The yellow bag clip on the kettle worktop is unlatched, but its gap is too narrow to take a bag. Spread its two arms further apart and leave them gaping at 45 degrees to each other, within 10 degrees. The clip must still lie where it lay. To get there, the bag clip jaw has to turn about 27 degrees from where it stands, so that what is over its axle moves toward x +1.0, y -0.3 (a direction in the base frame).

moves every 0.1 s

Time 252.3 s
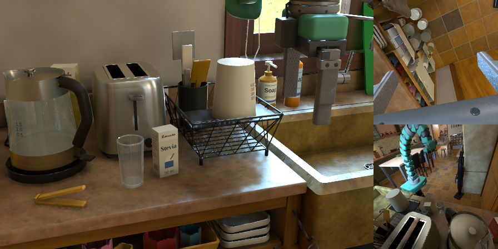C522 R541553385501600499509499400110e600493391

R501499500
hold
R500499500e500498500
Re501495500
Re501492501
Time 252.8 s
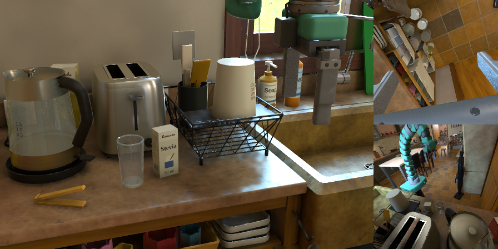C522 R540553385501600499509499400110e600492391

R501500500e501490501
Re501488501
Re501486501
Re501485501
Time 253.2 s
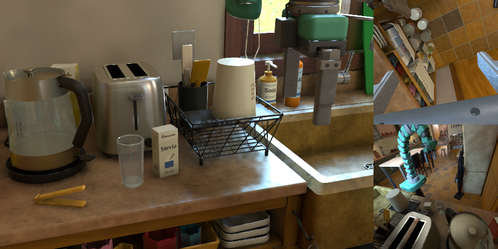C522 R541553385501600499509499400110e600487391

Re500485501
R500499501e500485501
Re500484501
Re500484501
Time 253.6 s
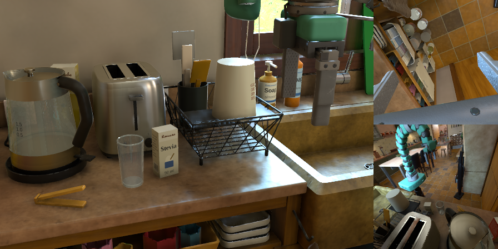C522 R540553385501600499509499400110e600480391

Re499484501
Re499485501
Re499487500
R501498500e499489500
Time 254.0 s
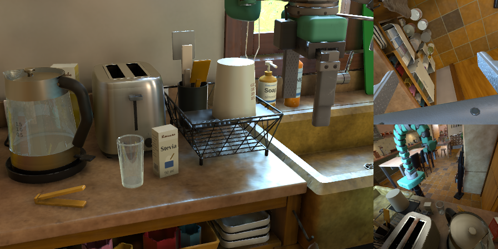C522 R541554385501600499509499400110e599474392

Re499490501
hold
R501498501e500495500
hold
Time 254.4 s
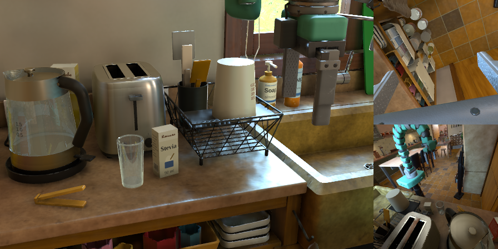C522 R541553385501600499509499400110e599471392

hold
hold
hold
R491502506500501502500
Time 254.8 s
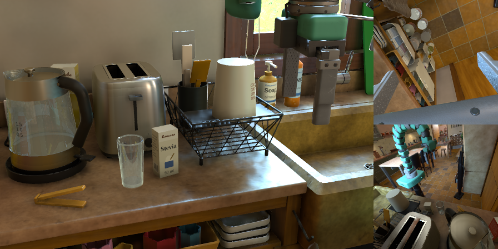C522 R540553385501600499509499400110e599470392

R480507512500502505460
R467513520500502508460
R460516525501503510460
R455518528501504511460
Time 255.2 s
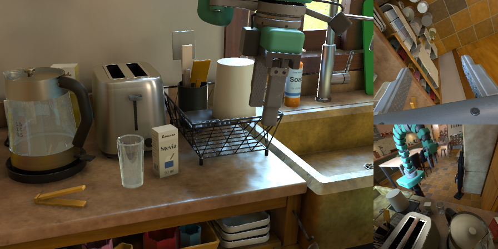C522 R525559394489599500505501400057e592474396

R456520527501503511474
R455519527500503512500
R455519527500503512500
R455520527501504512500
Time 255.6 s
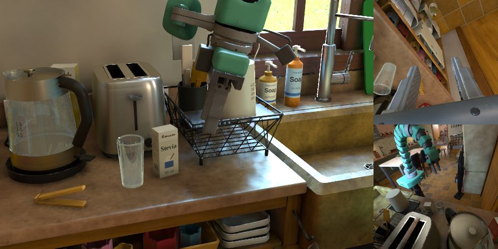C522 R506568406474597501500501400044e582481403

R455521526501504512500
R455520525501503512500
R456522525501503512500
R455522524501504513500
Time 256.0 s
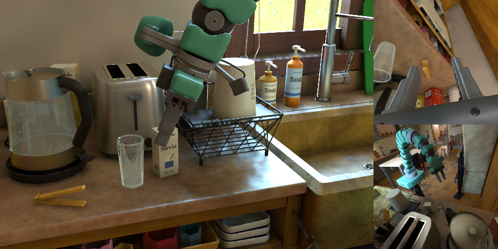C522 R487578417459591504494502400044e570490408

R455522523500504513500
R455524522500503512500
R456524522501503512500
R456526520501504513500
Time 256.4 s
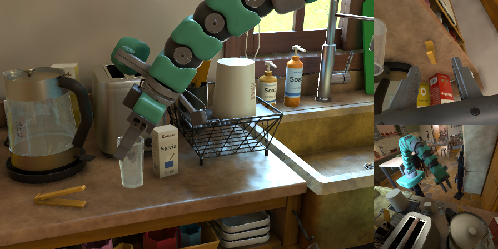C522 R468589427446584507488501401044e558503414

R458527517501504512500
R464526513501503510500
R470521510501502510500
R479516506500502508500
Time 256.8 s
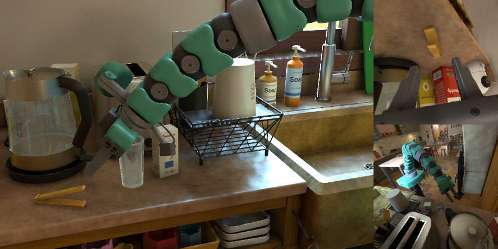C522 R453600433435576511484500401044e548517417

R484511503500502506500
R492505501
hold
hold
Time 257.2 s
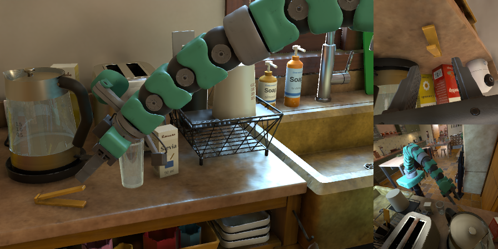C522 R450603434433573512483500401044e545522417

hold
hold
hold
R501497500
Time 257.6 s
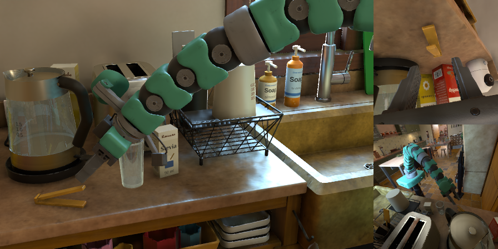C522 R450603434433573512483500401044e545522417

hold
hold
hold
R500502500500500502500
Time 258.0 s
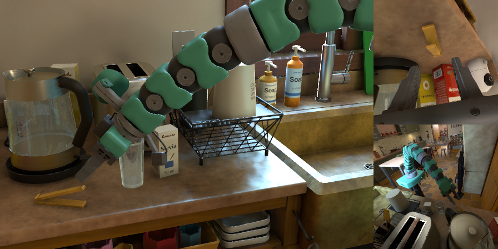C522 R450602433432573512483500401044e545521417

R500507501501500505500
R498512502501500508500
R495515503502500510500
R493517502502500510500
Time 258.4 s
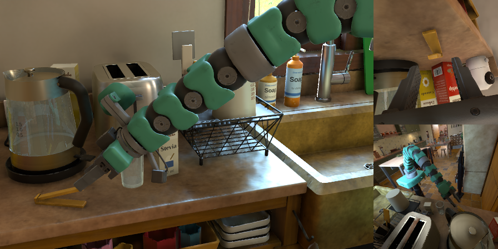C522 R448609434425564514483500402044e545526417

R490515502501500510500
R489510503501500509500
R490507502501500508500
R492503502501500507500
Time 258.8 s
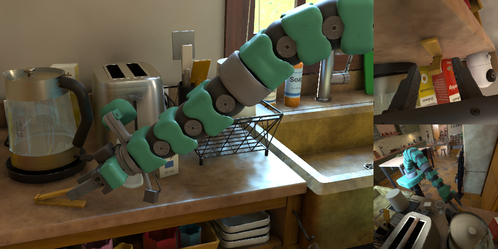C522 R444613435418555515483500402044e541535416

R495503501501500504467
R497501500
R499500500500500501500
hold
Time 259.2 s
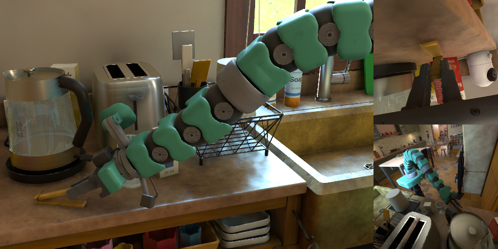C522 R442614436416551515482500402014e540537416

hold
hold
hold
hold
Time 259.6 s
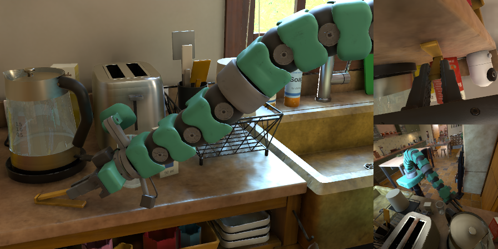C522 R442614436416551515482500402014e540537416

R500498500499500498500
R500497500499500495500
R500496499499500493500
R499494499499500493500
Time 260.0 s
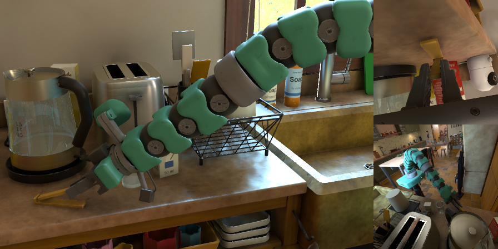C522 R442614435419557514483500402014e540536417

R497492500499500493500
R498493501499500491500
R498493501498500490500
R497493503499501490500
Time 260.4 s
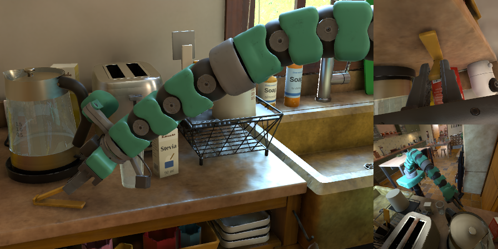C522 R441612436429569512483500401014e540535417

R497492503499501489500
R496492500498500489500
R496493500498500489500
R496494500499500489500
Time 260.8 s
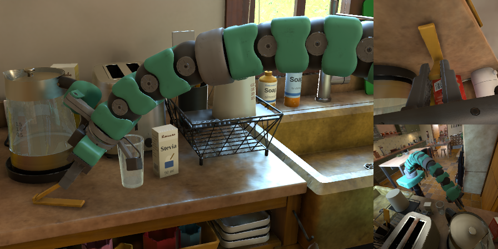C522 R439609436441580510482500402014e535536415

R496493500499500490500
R496494501498500491500
R497495501498500492500
R498496500499500494500
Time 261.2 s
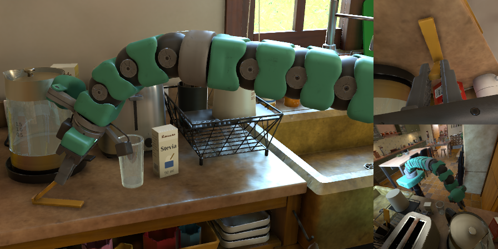C522 R438607436453588508483500402014e528543414

R499497499500500496500
hold
hold
hold
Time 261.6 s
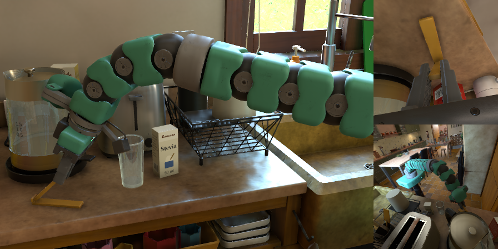C522 R438607436455589508482500402014e526548413

R501498500499500500530
hold
hold
R501499500
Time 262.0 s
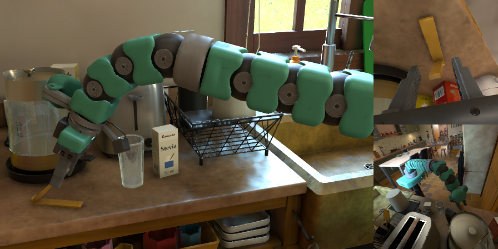C522 R438607436455589508482500402044e525548414

hold
hold
R502495500
R505488500
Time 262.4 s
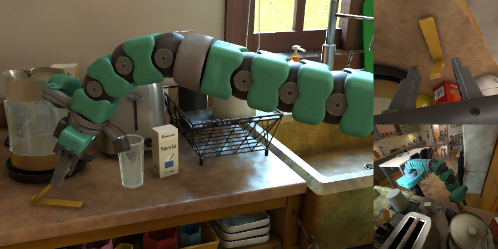C522 R438607436455589508482500402044e526548414

R509479499
R513472498
R517471497
R518469498
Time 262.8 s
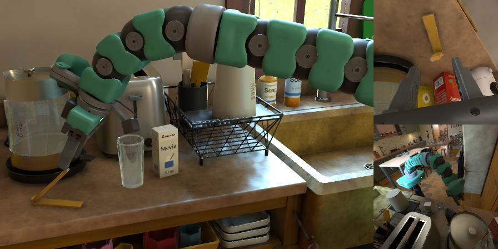C522 R444596435455589508482499402044e531534413

R519474497
R515479498
R510487498
R503492500501500500500
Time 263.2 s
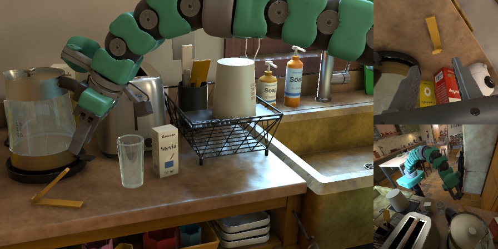C522 R449588434455589508483500402044e537523413

hold
hold
R501499500
hold
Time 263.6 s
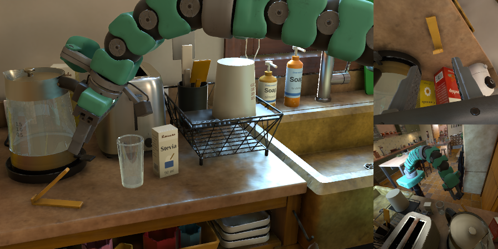C522 R449589434455589508483500402044e537523413

hold
hold
hold
hold
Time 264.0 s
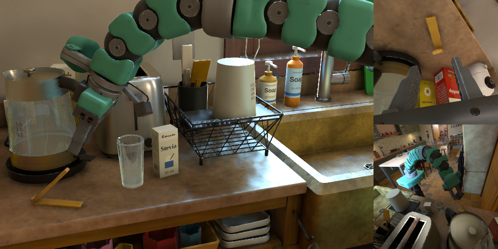C522 R449589434455589508483500402044e537523413

hold
hold
hold
hold
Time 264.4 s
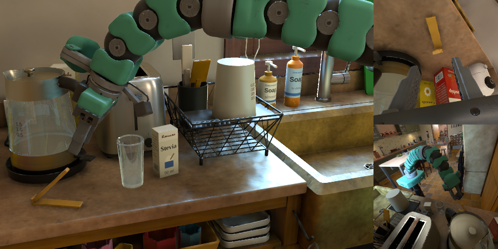C522 R449589434455589508483500402044e537523413

hold
hold
hold
hold
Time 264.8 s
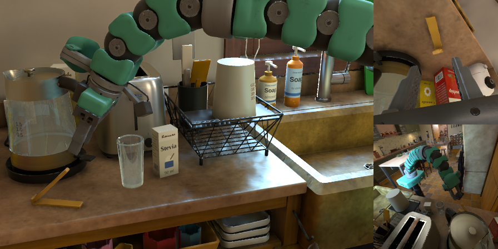C522 R449589434455589508483500402044e537523413

done
